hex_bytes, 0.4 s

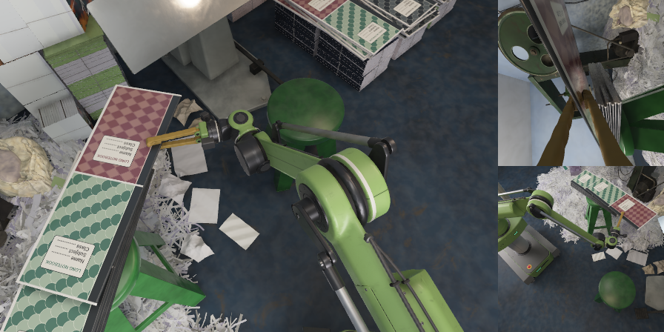R -322 868 517, -97 -7 -23, -6 100 -5, 5. Camera 1482, -5 89 45, 100 6 0

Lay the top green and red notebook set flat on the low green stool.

7FA7CA803850806819FEA
